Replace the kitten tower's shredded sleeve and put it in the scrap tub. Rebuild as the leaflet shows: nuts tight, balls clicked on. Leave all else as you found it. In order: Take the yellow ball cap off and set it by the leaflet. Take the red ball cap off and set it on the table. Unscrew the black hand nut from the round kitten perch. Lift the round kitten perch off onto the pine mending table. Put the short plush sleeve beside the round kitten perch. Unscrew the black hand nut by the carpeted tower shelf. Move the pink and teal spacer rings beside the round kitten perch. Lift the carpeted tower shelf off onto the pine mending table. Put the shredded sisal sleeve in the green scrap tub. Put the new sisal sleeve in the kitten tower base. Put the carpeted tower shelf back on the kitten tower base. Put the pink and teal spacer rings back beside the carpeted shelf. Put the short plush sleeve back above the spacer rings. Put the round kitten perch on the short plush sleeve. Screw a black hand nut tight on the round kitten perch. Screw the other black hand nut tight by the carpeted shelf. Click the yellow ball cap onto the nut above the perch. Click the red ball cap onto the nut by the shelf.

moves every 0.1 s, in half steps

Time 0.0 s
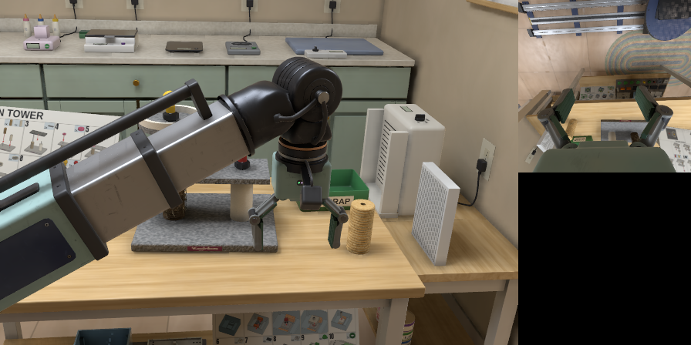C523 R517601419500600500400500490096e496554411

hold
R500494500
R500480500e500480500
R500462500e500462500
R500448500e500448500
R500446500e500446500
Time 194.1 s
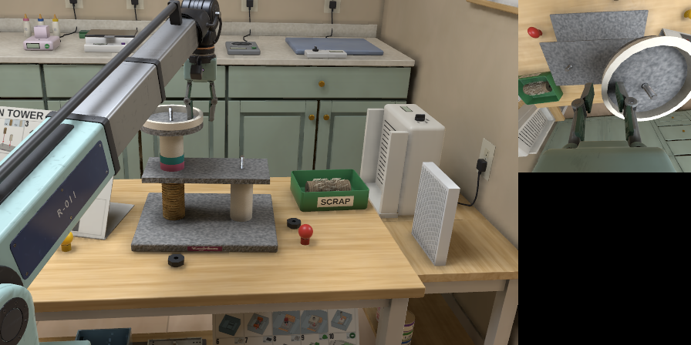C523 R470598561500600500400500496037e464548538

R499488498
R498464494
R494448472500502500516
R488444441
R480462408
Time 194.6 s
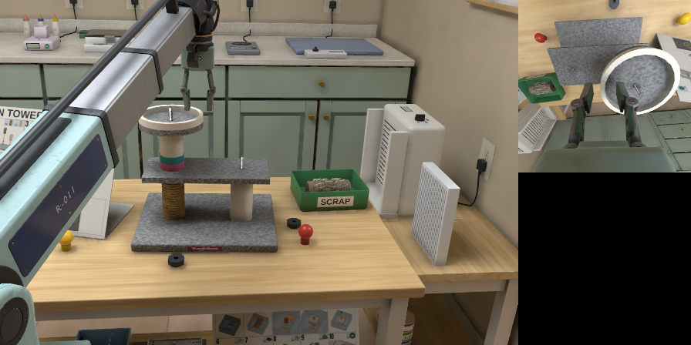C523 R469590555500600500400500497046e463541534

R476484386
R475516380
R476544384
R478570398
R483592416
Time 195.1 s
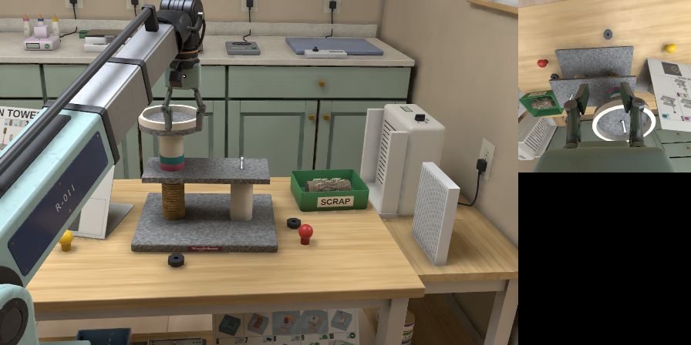C523 R463597530500600501400500497053e458546509

R487610437
R491622455
R493626467
R494628472
R494628472
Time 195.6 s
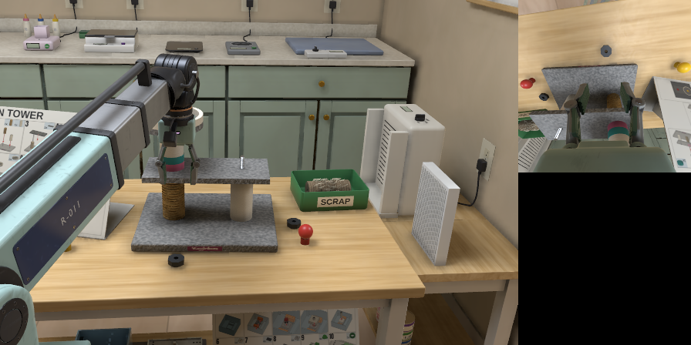C523 R462624521500600500400500497053e455569498

R494628472
R494628472
R495624474
R496610478
R495584483
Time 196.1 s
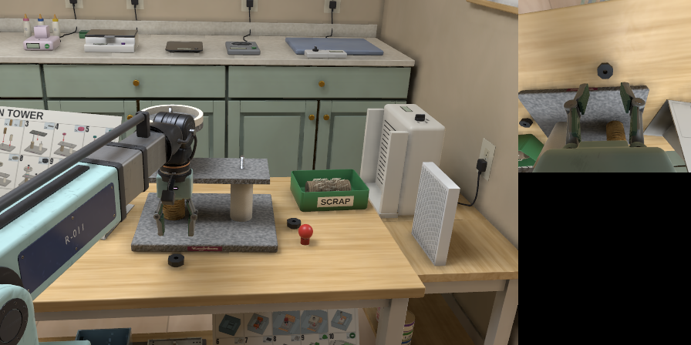C523 R460652515500600500400500497053e454593492

R497554488
R498526494
hold
hold
hold
R500514500
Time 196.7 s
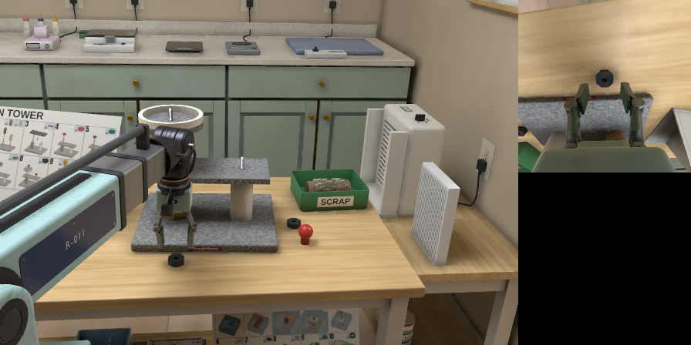C523 R460657514500600500400500497053e454599490

R500528500
R500540500
R500542500
R500540500
R500534500
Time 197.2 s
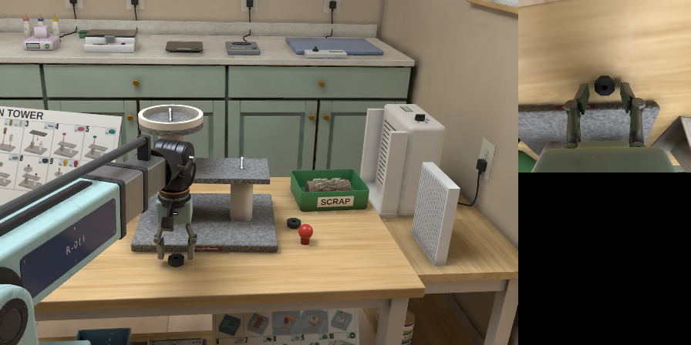C523 R460665514500600500400500497053e454605490

R500522500
hold
hold
R500498500500502500460
R500498500500502500460
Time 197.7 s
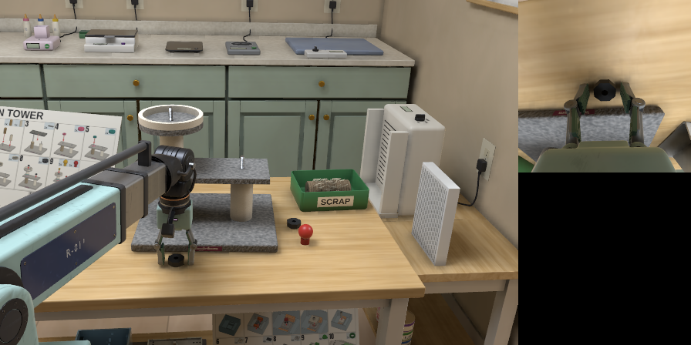C523 R460667514500600500400500497053e454608490

R500500500500500500460
hold
R500500500500500500461
hold
hold
hold
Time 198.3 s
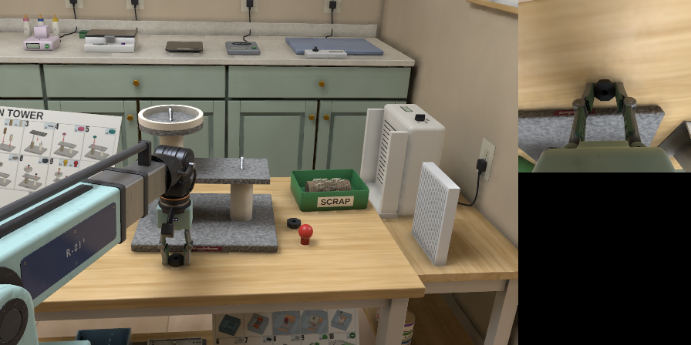C523 R460667514500600500400500497034e454608490

R500476500
R501448502500496500500
R502414508500480500500
R506392513500460500500
R510378520500438500500
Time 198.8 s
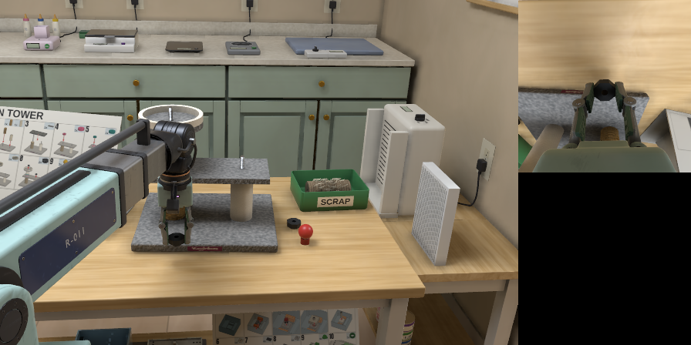C523 R461652516500600500402500482034e454597491

R513372523500422500500
R514372527500408500500
R514370527500400500500
R512370528500394500500
R512370528499390498500
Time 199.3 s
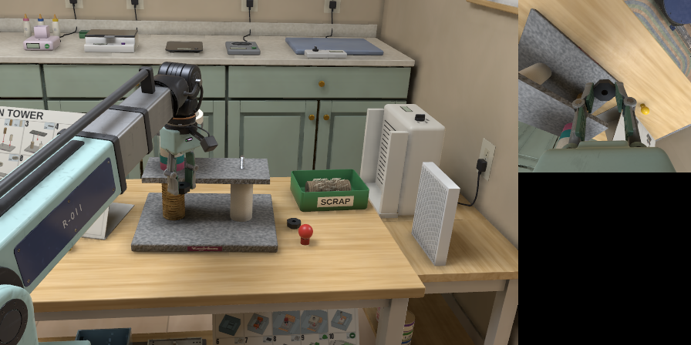C523 R464622521500600500438500421034e457572497

R512370528499386498500
R511372530500384500500
R507374540498384501500
R501378549498386501500
R491386565500388500500
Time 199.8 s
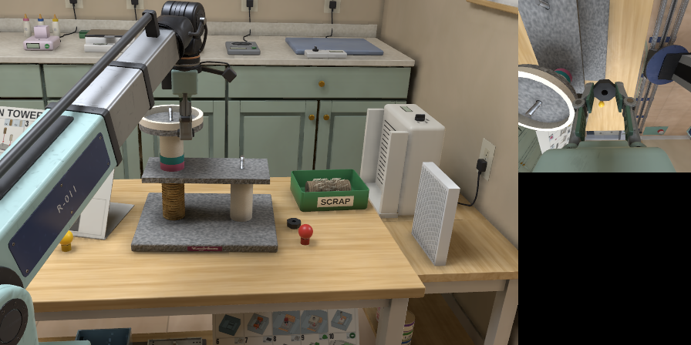C523 R465594530500600500521500402034e459548506

R480394576500390500500
R469410590500394500500
R462424600500400500500
R453444607500410500500
R452466605501422502500
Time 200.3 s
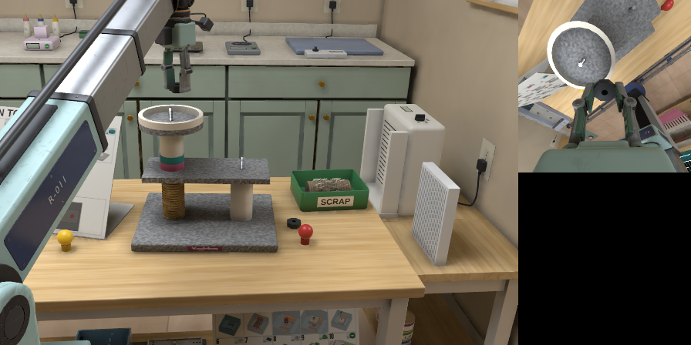C523 R457576551500600500583499445034e453530526

R459506584501444502500
R472544558500468500500
R485568529
R493570512502496499500
R499558502
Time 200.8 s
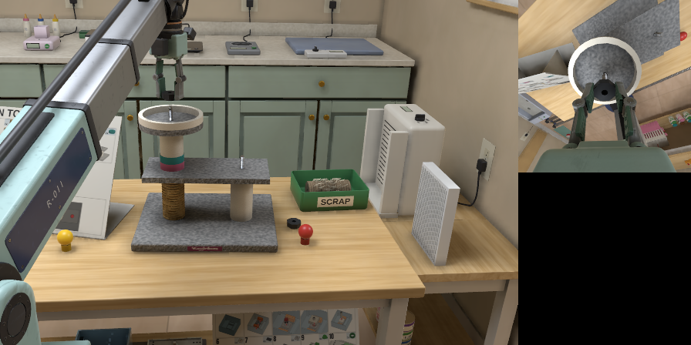C523 R452587561500600500593500463034e448536538

R500540500
R500522500
hold
hold
hold
R500512500
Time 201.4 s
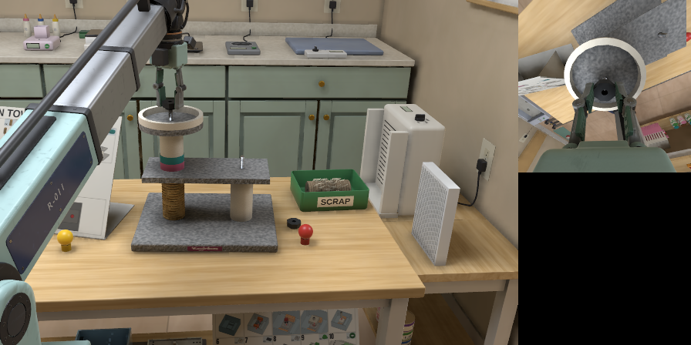C523 R452591561500600500593500463034e448541537

R500526500
R500532500
R500528500
R502518499
R502510499500508500500
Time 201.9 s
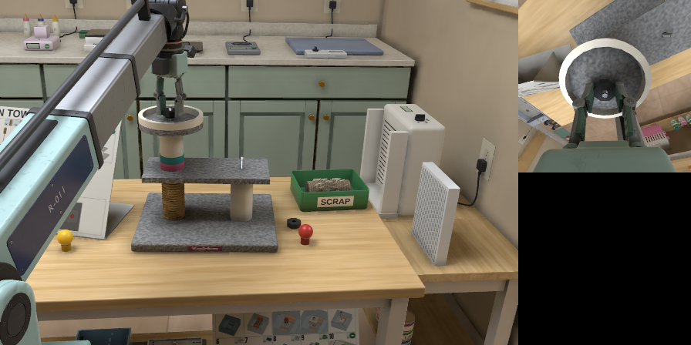C523 R453596561500600500593500463034e448546537

R500502500501546502500
R500502500501590502500
R500502500501620502500
R500502500500632500500
R500502500500634500500
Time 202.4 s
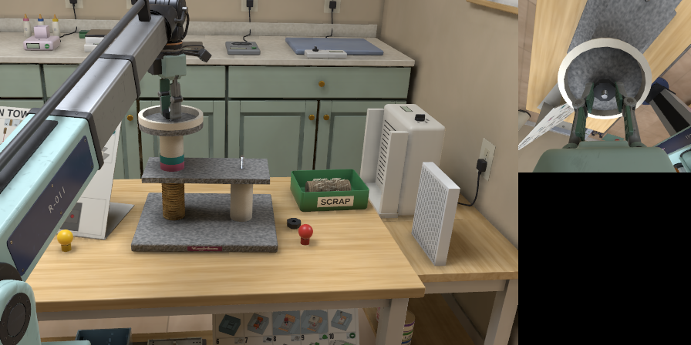C523 R452596561500600500552500415034e448546537

R500502500500634500500
R500502500500634500500
R500502500500634500500
R500502500500634500500
R500502500500634500500
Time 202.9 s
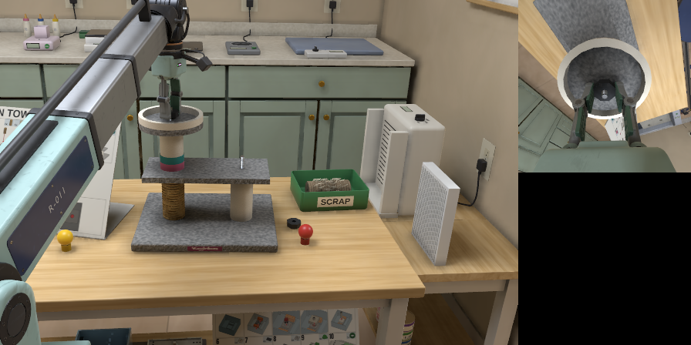C523 R452596561500600500453500412034e448546537

R500502500500634500500
R500502500500634500500
R500502500500634500500
R500502500500636500500
R500502500500636500500
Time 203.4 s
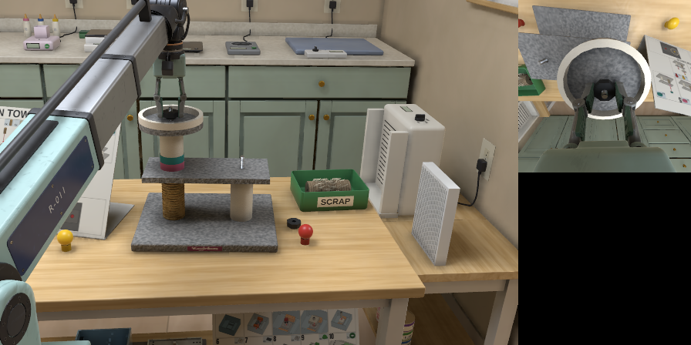C523 R452596561500600500400500495034e449546537

R500502500500634500500
R500502500500634500500
R500502500500634500500
R500502500500634500500
R500500500500634500500
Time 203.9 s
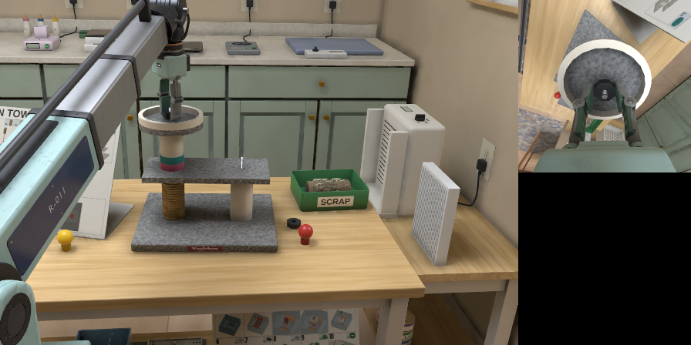C523 R452596561500600500445500583034e449546537

R500500500500634500500
R500500500500634500500
R500500500498634501500
R500500500498634501500
R500500500498636501500
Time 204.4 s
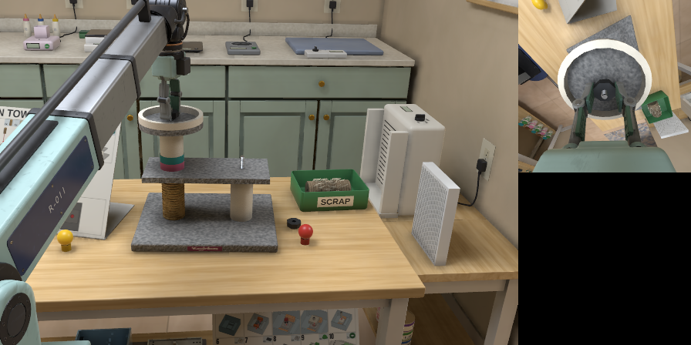C523 R452597561500600500543500590034e448546537

R500500500498636501500
R500500500498634501500
R500500500498628501500
R500500500498596501500
R500502500500558500511
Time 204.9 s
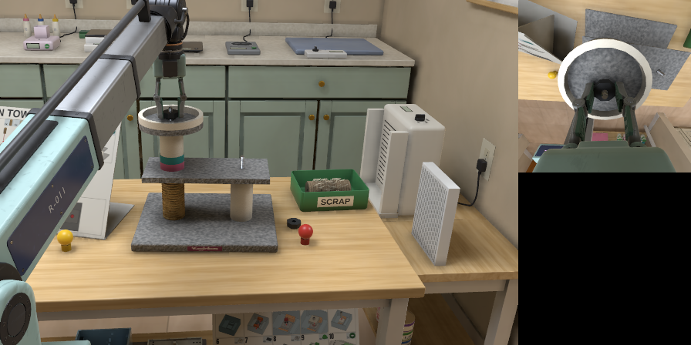C523 R452597561500600500599500515034e448546537

R500502500500526500500
hold
hold
hold
hold
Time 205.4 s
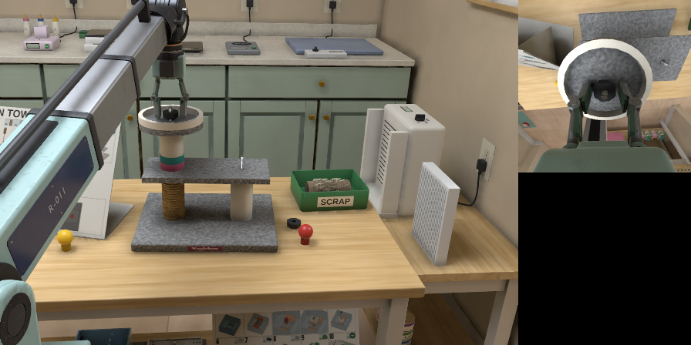C523 R452597561500600500600500503045e448547537

R500500500500456500500
R500500500500412500500
R500500500500380500500
R500498500500374500500
R500498500500374500500
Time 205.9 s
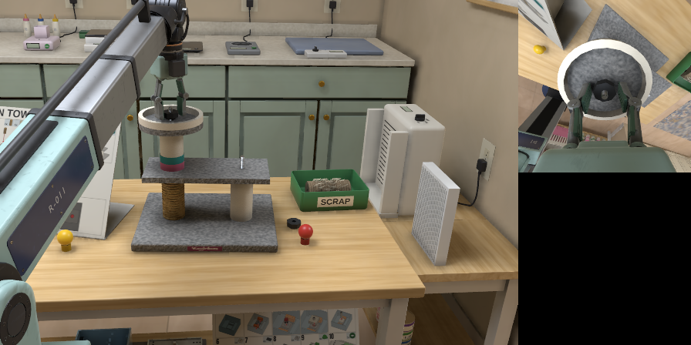C523 R452597561500600500573500568045e448547537

R500500500500374500500
R500500500498372501500
R500500500498372501500
R500500500500372500500
R500500500500374500500
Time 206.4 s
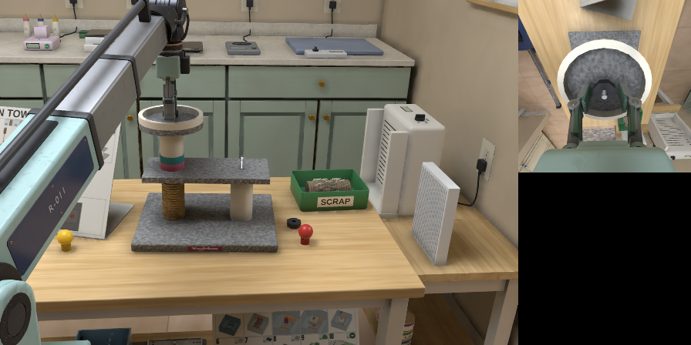C523 R452597561500600500484500599045e448546537

R500500500500374500500
R500500500500374500500
R500500500500372500500
R500500500500372500500
R500500500500372500500
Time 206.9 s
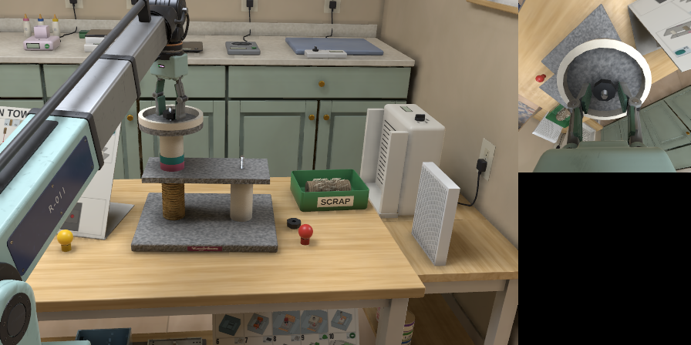C523 R452597561500600500409500542045e448546537

R500500500500374500500
R500500500500374500500
R500500500500372500500
R500500500500372500500
R500500500500372500500
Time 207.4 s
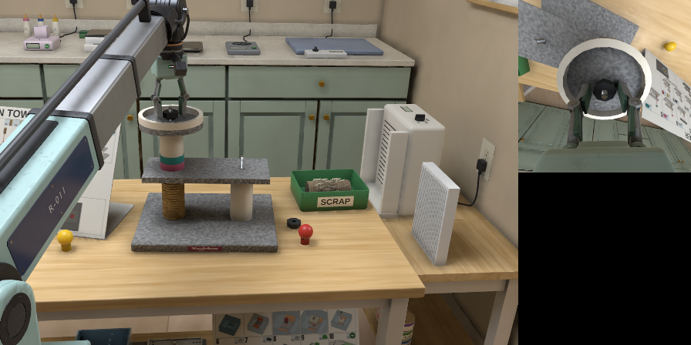C523 R452597561500600500415500448045e448546537

R500500500500374500500
R500500500500374500500
R500500500500372500500
R500500500500380500500
R500500500500416500500
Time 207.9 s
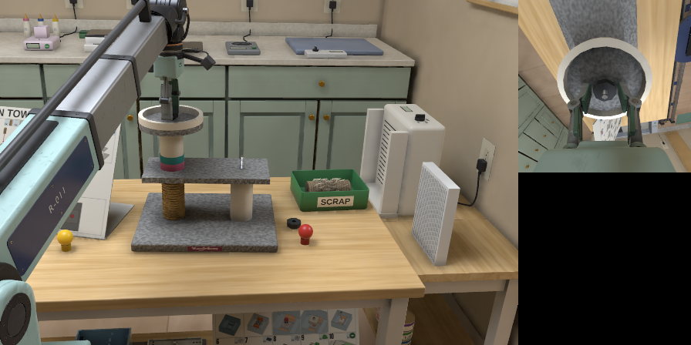C523 R452597561500600500493500400045e449546537

R500500500500458500500
hold
R500500500500498500460
R500500500500500500460
R500500500500500500460
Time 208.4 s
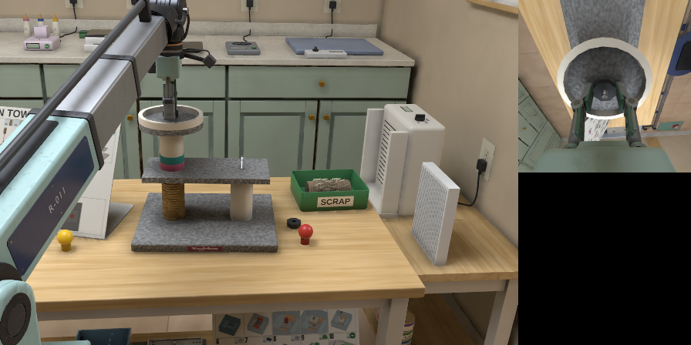C523 R452597561500600500504500400035e448546537

R500500500500500500462
hold
hold
R500500500500544500500
R500500500500588500500
R500500500500618500500
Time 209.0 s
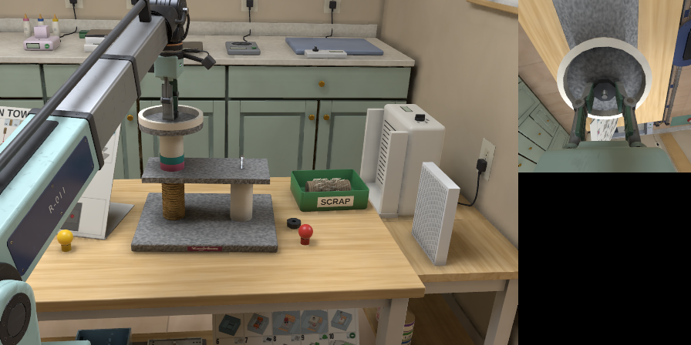C523 R452597561500600500482500402034e449546537

R500500500500624500500
R500500500500624500500
R500500500500626500500
R500500500500626500500
R500500500500626500500
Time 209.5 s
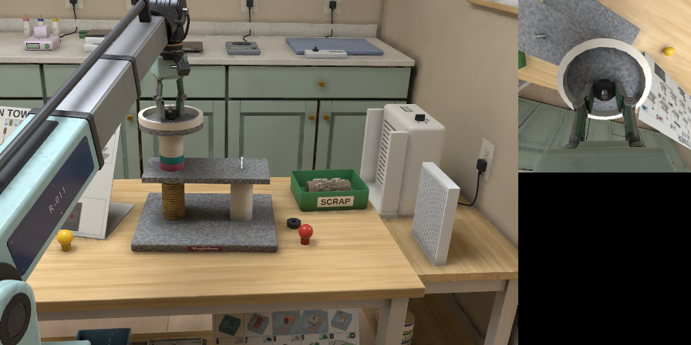C523 R452597561500600500409500459034e448546537

R500500500500626500500
R500500500500626500500
R500500500498624501500
R500500500498624501500
R500500500500626500500
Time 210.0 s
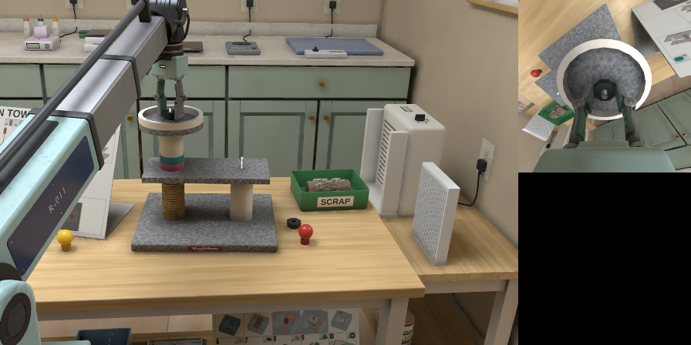C523 R452597561500600500414500551034e448547537

R500500500500626500500
R500500500500626500500
R500500500500626500500
R500500500500626500500
R500500500500626500500
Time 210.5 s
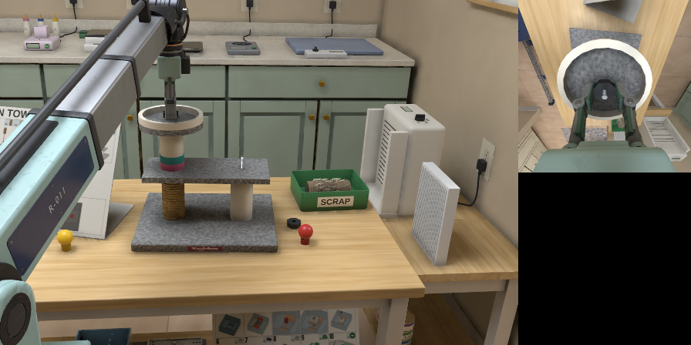C523 R453597561500600500494500600034e448547537

R500500500500624500500
R500500500500624500500
R500500500500626500500
R500500500500626500500
R500500500500626500500
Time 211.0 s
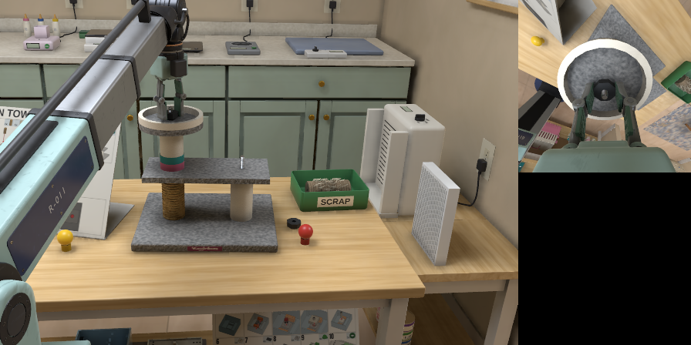C523 R452597561500600500579500562034e448547537

R500500500500620500500
R500500500500590500500
R500500500500556500511
hold
hold
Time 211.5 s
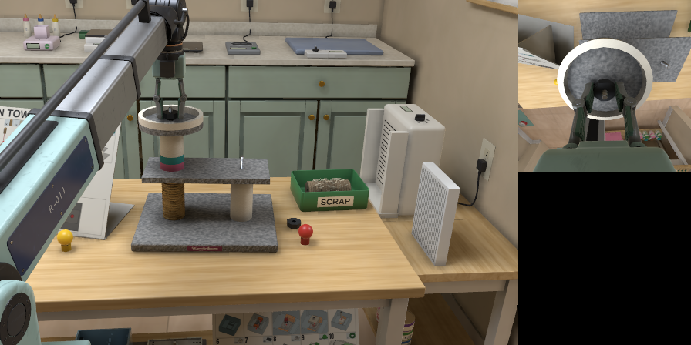C523 R452597561500600500600500504041e448547537

R500500500500502500500
hold
hold
hold
R500500500500456500500
R500500500500412500500
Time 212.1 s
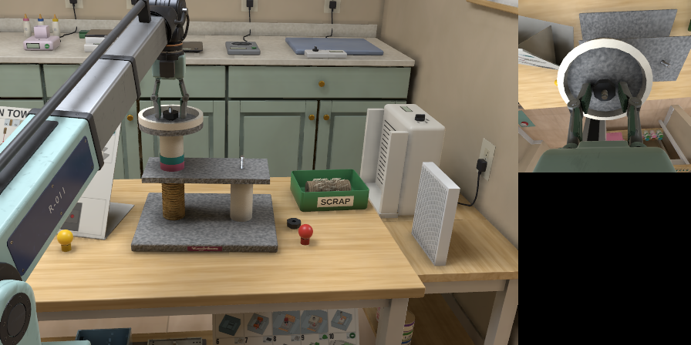C523 R452597561500600500600500509046e448547537

R500500500500380500500
R500500500500374500500
R500500500500372500500
R500500500500372500500
R500500500500372500500
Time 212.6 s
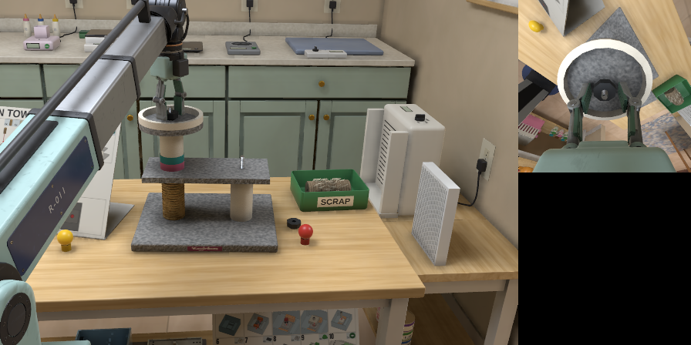C523 R452597561500600500550500587046e448547537

R500500500500372500500
R500500500500372500500
R500500500498372501500
R500500500498372501500
R500500500500372500500
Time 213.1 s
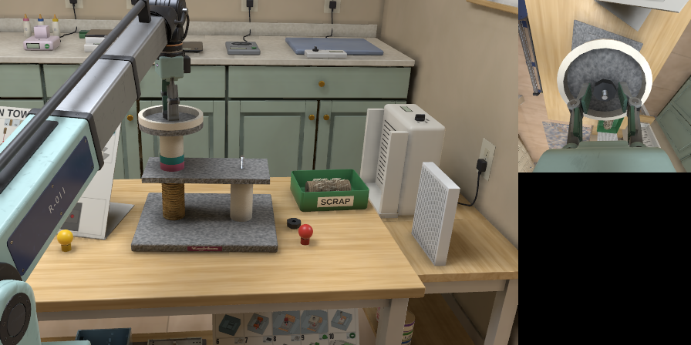C523 R452597561500600500455500589046e448547537

R500500500500372500500
R500500500500372500500
R500500500500372500500
R500500500500372500500
R500500500500372500500
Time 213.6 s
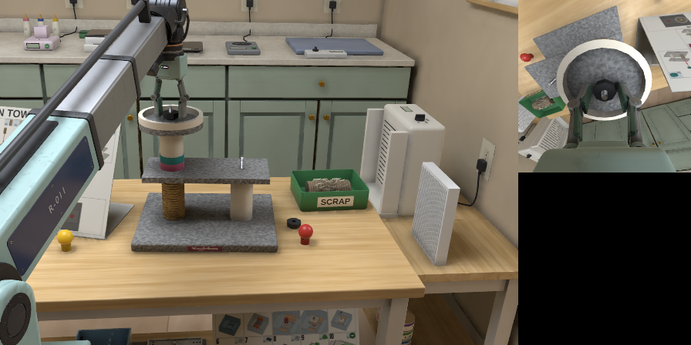C523 R452597560500600500401500512046e448547537

R500500500500372500500
R500500500500372500500
R500500500500374500500
R500500500500374500500
R500500500500372500500
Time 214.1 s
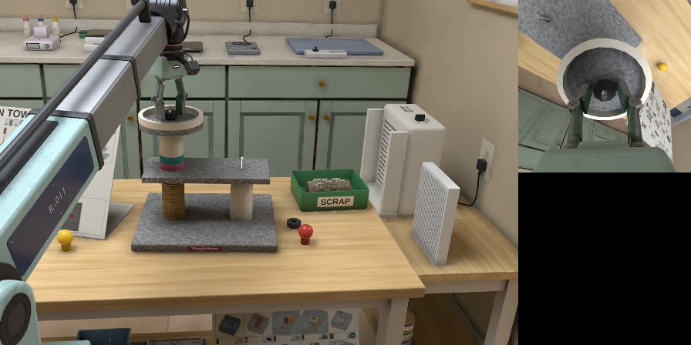C523 R452597561500600500435500424046e448547537

R500500500500372500500
R500500500500372500500
R500500500500372500500
R500500500500372500500
R500500500500372500500
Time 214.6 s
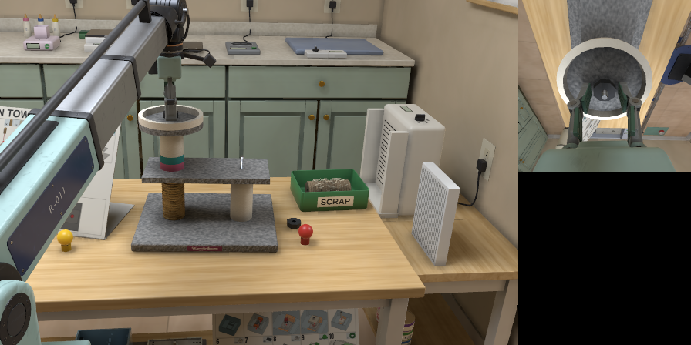C523 R452597561500600500528500404046e448547537

R500500500500380500500
R500500500500416500500
R500500500500458500500
hold
R500500500500498500460
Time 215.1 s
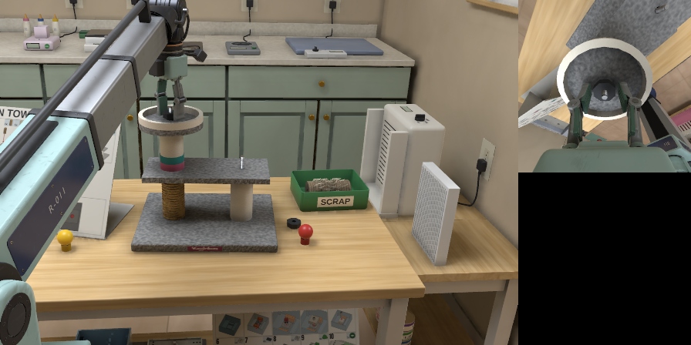C523 R452597561500600500575500434046e448547537

R500500500500500500460
R500500500500500500460
hold
R500500500500500500465
hold
